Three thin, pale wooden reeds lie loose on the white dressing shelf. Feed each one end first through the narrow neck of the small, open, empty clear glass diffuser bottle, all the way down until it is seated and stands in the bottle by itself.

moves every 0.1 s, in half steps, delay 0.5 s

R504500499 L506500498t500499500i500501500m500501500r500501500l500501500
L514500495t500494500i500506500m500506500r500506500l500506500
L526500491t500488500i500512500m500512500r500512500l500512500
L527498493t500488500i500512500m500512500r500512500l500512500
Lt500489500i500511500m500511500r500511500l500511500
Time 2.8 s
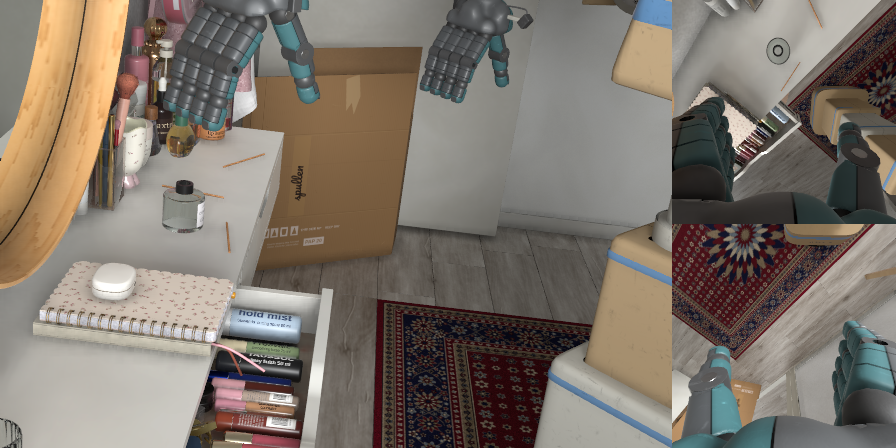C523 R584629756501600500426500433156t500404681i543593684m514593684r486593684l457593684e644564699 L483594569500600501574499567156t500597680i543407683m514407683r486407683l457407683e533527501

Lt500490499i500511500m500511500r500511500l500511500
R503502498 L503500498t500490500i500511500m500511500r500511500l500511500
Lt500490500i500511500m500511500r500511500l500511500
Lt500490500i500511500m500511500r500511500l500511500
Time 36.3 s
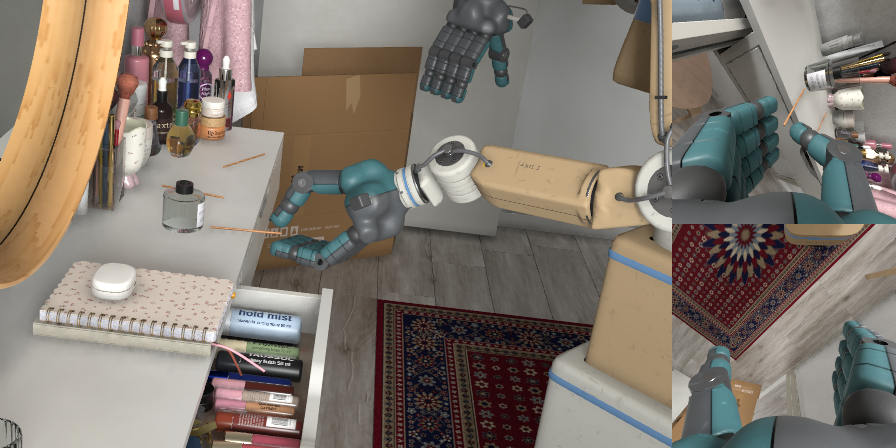C523 R584629756501600500426500433156t500404681i543593684m514593684r486593684l457593684e644563699 L499651593416551517458418538016t500522680i543481683m514481683r486481683l457481683e616599527

hold
L502502499
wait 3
L492502499
L483502497
L483502497
L489502495
hold
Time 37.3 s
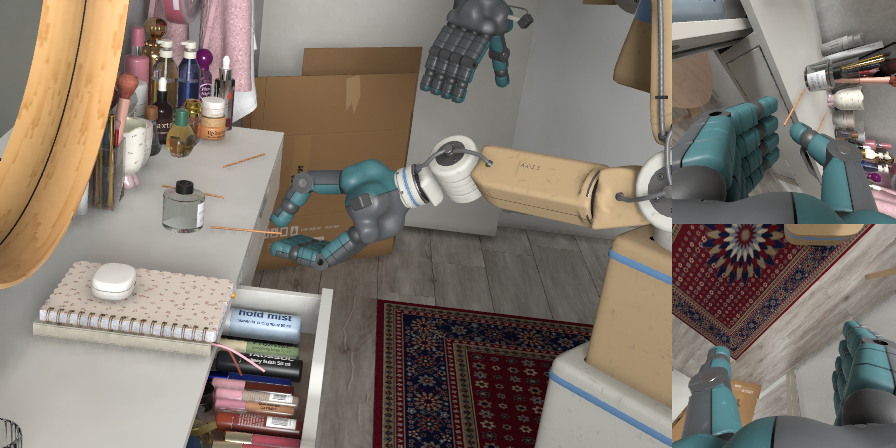C523 R584629756501600500426500433156t500404681i543593684m514593684r486593684l457593684e644563699 L499651593416551517458417537016t500522680i543481683m514481683r486481683l457481683e616599527

L502502499
hold
Lt500495500i500504500m500504500r500504500l500504500
hold
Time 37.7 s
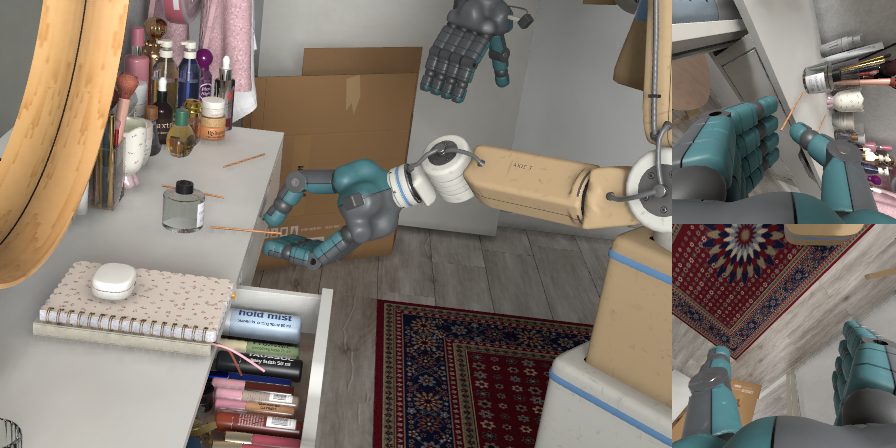C523 R584629756501600499426500433156t500404681i543593684m514593684r486593684l457593684e644563699 L496651593416551517458417537016t500522680i543481683m514481683r486481683l457481683e613599526

Lt500495500i500504500m500504500r500504500l500504500
Lt500495500i500504500m500504500r500504500l500504500
Lt500495500i500504500m500504500r500504500l500504500
Lt500495500i500504500m500504500r500504500l500504500
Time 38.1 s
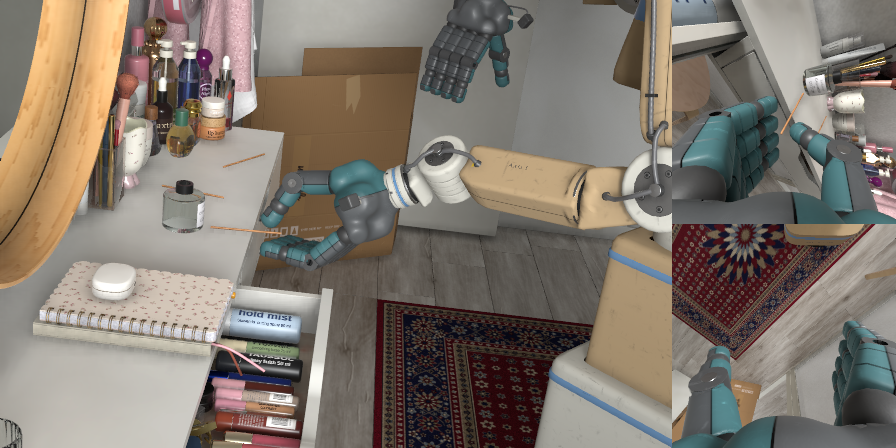C523 R584629756501600500426500433156t500404681i543593684m514593684r486593684l457593684e644563699 L496651593416551517458417537016t500522680i543481683m514481683r486481683l457481683e612599526

Lt500495500i500504500m500504500r500504500l500504500
Lt500495500i500504500m500504500r500504500l500504500
Lt500499500i500499500m500499500r500499500l500499500
Lt500497499i500501500m500501500r500501500l500501500
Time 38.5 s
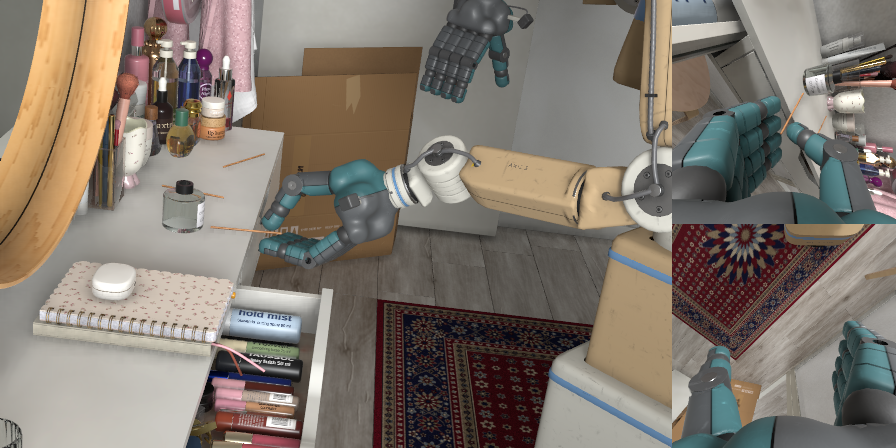C523 R584629756501600500426500433156t500404681i543593684m514593684r486593684l457593684e644563699 L496651593416551517458417537006t500517680i543486683m514486683r486486683l457486683e612599526

Lt500496498
Lm500502499
Li500502499m500502499r500502499l500502499
L502494499t500497499m500502499
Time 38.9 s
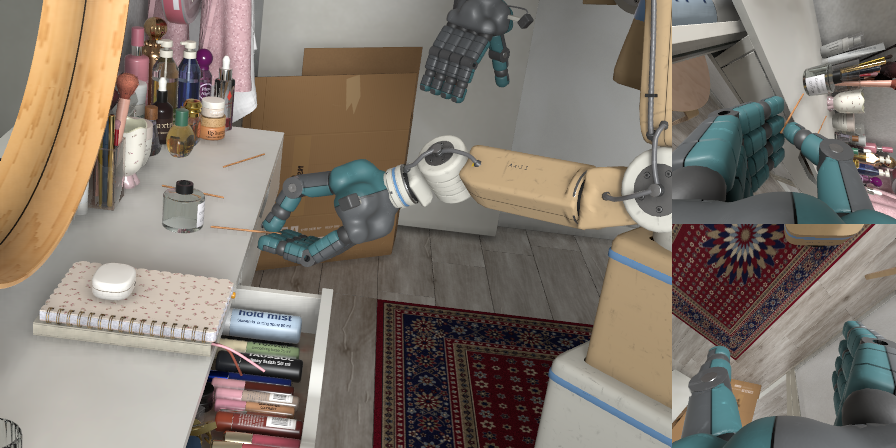C523 R584629756501600500426500433156t500404681i543593684m514593684r486593684l457593684e644563699 L496651593416551517458417537000t500513680i543490683m514490683r486490683l457490683e612599526

L503484500
L503476500
L503468500
L502468499
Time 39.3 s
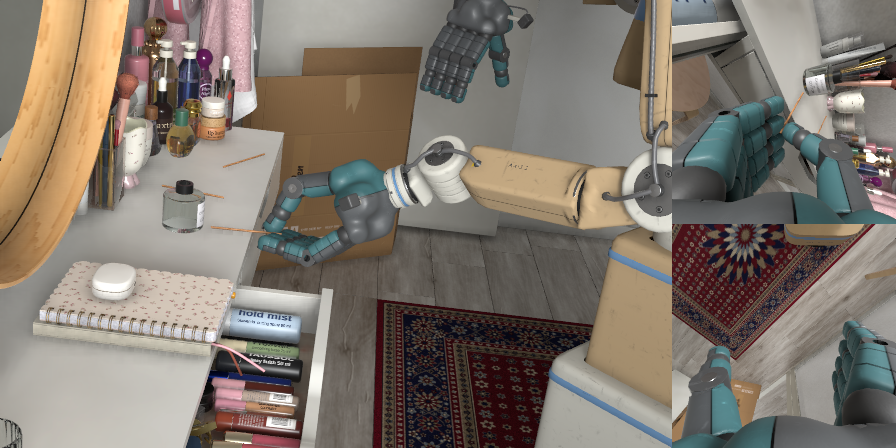C523 R584629756501600500426500433156t500404681i543593684m514593684r486593684l457593684e644563699 L496651593416551517458417537000t500511680i543490683m514490683r486490683l457490683e612599526

L502474499
L502484499
hold
hold
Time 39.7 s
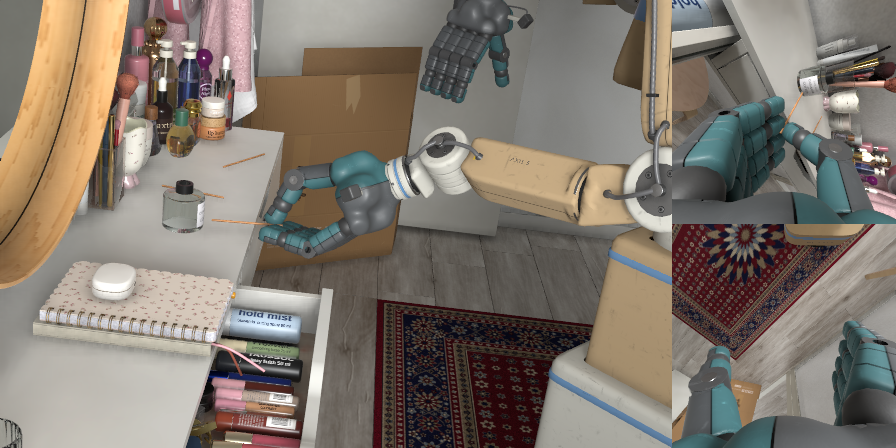C523 R584629756501600500426500433156t500404681i543593684m514593684r486593684l457593684e644563699 L496647593416551517458417537000t500511680i543490683m514490683r486490683l457490683e612599525

hold
L502484506507496500500
L503468510516490498500
L500462514522484496500
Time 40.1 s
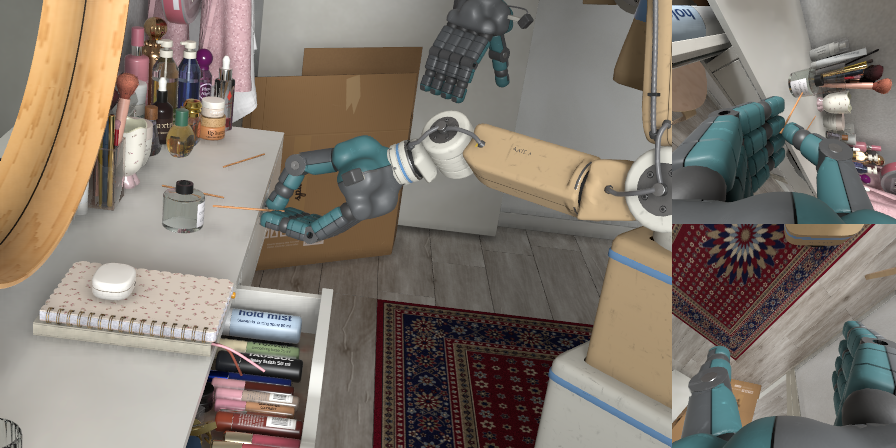C523 R584629756501600499426500433156t500404681i543593684m514593684r486593684l457593684e644563699 L496642593416551517458418537000t500511680i543490683m514490683r486491683l457491683e612598524

L499466516526478496500
L497470517531478495500
L494476516531478495500
L493478515528478495500
L492480513528478495500
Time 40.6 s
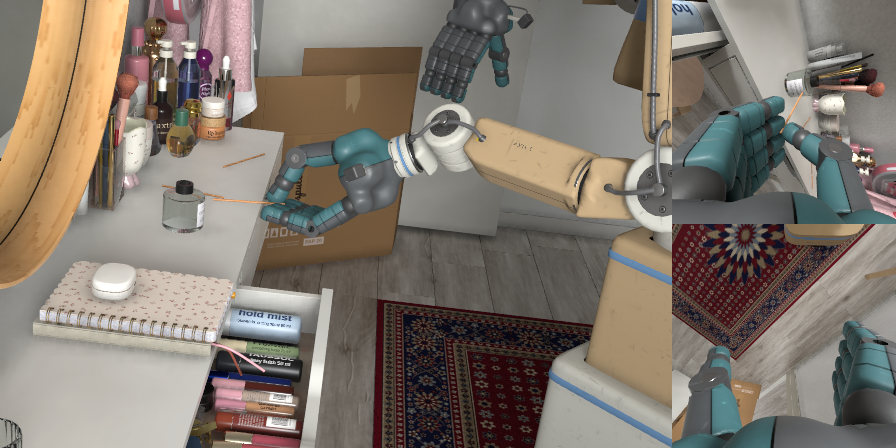C523 R584629756501600500426500433156t500404681i543593684m514593684r486593684l457593684e644563699 L496639594416551517456416531000t500511680i543490683m514490683r486491683l457491683e612598524

L491480511529478496500
L490480510529478496500
L490480510528480495500
L490480510528480495500
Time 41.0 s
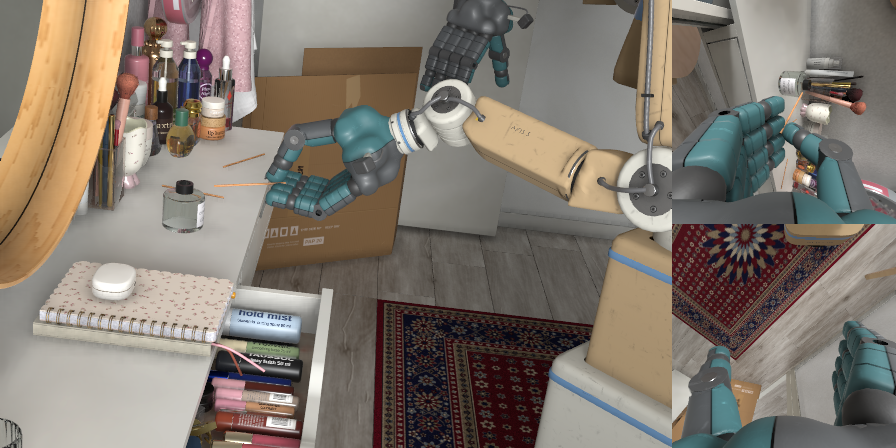C523 R584629756501600499426500433156t500404681i543593684m514593684r486593684l457593684e644563699 L495632597415551515450414509000t500511680i543490683m514490683r486491683l457491683e610600528

L490480507528478495500
L489480505528478495500
L488480504529478496500
L486480505529478496500
